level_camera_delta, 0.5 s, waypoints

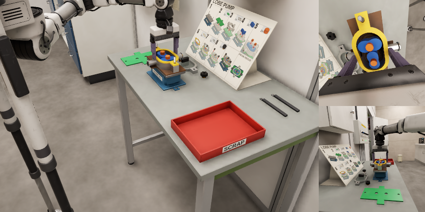R 9 510 1090, 0 100 0, -90 0 -44, 91. Camera 633, -2 58 81, 100 3 0

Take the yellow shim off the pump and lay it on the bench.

R500478500500500500490
